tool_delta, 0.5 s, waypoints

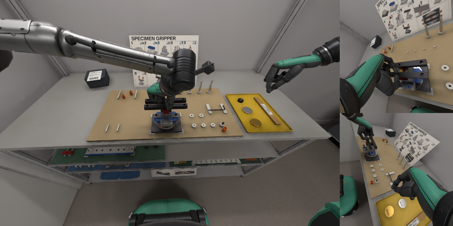R 376 254 349, -23 94 -25, -74 0 67, 0, tips 10 47 123, 22 47 123, 6 44 67, -10 41 60, -22 41 54. L -17 308 315, -1 100 0, 54 1 -84, 0, tips 18 -36 106, 21 -55 108, 7 -44 68, -10 -40 61, -21 -40 55. Base. Head -3 40. Camera 458, 1 74 67, 100 -1 0

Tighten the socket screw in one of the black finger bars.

R499500500500500500501t501499500i500502500m500500499r500500500l500500500 L503498501500501618500t502483490i501515490m500500499r500499499l500500499 B500500500
